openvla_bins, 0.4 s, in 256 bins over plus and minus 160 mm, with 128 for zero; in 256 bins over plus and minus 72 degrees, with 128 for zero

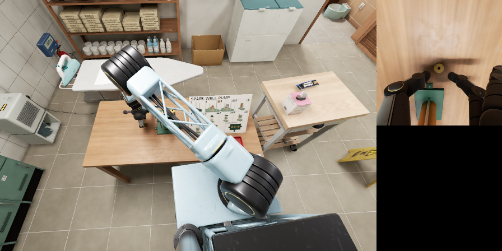R -326 -33 1180, 1 46 89, -6 -89 46, 41, tips 0 -33 176, 30 122 159, 0 31 178, -30 125 157. Base. Camera 1881, 0 -49 -87

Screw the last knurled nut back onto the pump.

128 133 137 128 128 128 68 128 128 128 128 128 128 128 128 128 128 128 128 128 128 128
